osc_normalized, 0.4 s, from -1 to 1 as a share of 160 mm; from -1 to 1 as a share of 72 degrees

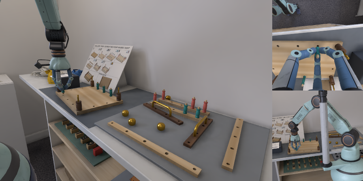R 308 414 61, 0 0 -100, 58 81 0, 9, tips 0 -13 146, 11 6 146, -11 6 146. Base. Camera 33 -362 284, 69 66 -30, 70 -71 3

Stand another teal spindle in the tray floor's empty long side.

[0.000, 0.005, -0.019, 0.000, 0.000, 0.000, 1.00, 0.000, 0.000, 0.000, 0.000, 0.000, 0.000, 0.000, 0.000, 0.000, 0.000, 0.000, 0.000]
